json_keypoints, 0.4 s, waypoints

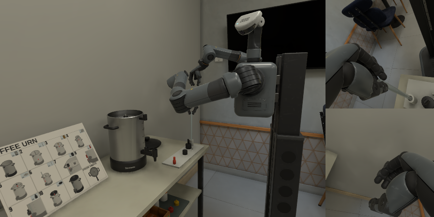R 400 -338 397, 1 -1 -100, 87 -50 1, 30, tips 16 23 124, 26 70 125, 6 70 125, -13 40 66. L 392 -154 235, 0 0 -100, 88 48 0, 4, tips 17 -38 124, 24 -58 125, 6 -58 125, -13 -40 62. Base. Camera 116 1163 539, 33 -92 -20, -94 -33 -3
{"right": {"points": [399.5, -337.5, 517.4, 378.4, -325.6, 397.2, 422.1, -350.7, 397.6], "thumb": [16.4, 23.2, 123.8], "index": [25.7, 70.3, 124.6], "middle": [5.6, 70.0, 124.5], "ring": [-13.1, 40.3, 66.4]}, "left": {"points": [391.6, -153.7, 355.3, 402.2, -148.0, 235.4, 381.6, -159.4, 235.3], "thumb": [17.2, -38.1, 123.8], "index": [24.5, -57.8, 124.6], "middle": [5.6, -58.4, 124.7], "ring": [-13.2, -40.2, 61.8]}, "base": [0.0, 0.0, 0.000]}

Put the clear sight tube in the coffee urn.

{"right": {"points": [399.4, -337.4, 517.5, 378.2, -325.4, 397.3, 422.2, -350.7, 397.7], "thumb": [16.6, 22.7, 123.4], "index": [25.8, 70.4, 124.6], "middle": [5.6, 69.4, 124.5], "ring": [-13.3, 40.3, 65.8]}, "left": {"points": [401.1, -127.9, 434.8, 408.6, -121.1, 314.8, 393.5, -134.2, 314.8], "thumb": [17.3, -43.1, 122.5], "index": [24.4, -55.4, 123.9], "middle": [5.6, -55.6, 123.5], "ring": [-13.2, -41.2, 60.5]}, "base": [-0.1, 0.0, 0.000]}
